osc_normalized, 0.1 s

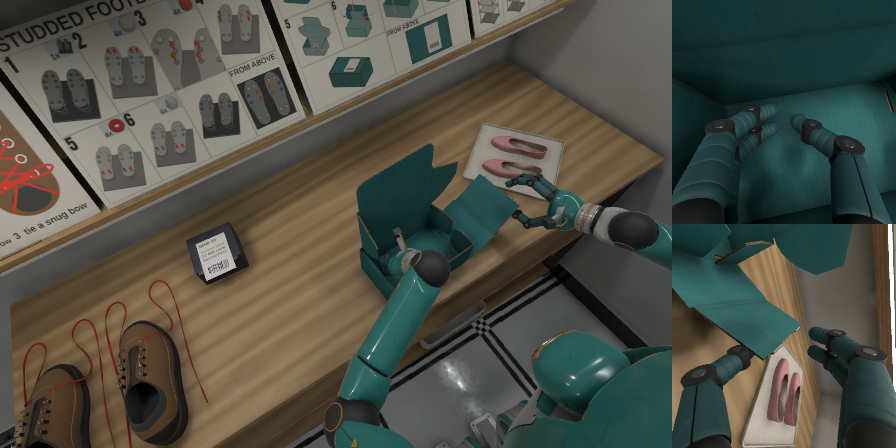R 480 -256 920, 89 23 -38, 43 -18 89, 54, tips 0 -36 145, 12 35 147, -12 35 146. L 526 43 825, 55 -8 -83, -14 -99 0, 13, tips 0 16 145, 12 -14 147, -12 -14 146. Base. Camera 203 298 1636, 51 -19 -84, -48 -87 -10

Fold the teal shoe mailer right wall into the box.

[0.003, 0.037, 0.053, 0.088, 0.032, -0.006, 0.15, 0.000, 0.000, 0.000, 0.000, 0.000, 0.000, 0.000, 0.000, 0.000, 0.000, 0.000, 0.000, 0.000, 0.000, 0.000, 0.75, 0.000, 0.000, 0.000, 0.000, 0.000, 0.000, 0.000, 0.000, 0.000, 0.000, 0.000, 0.000]
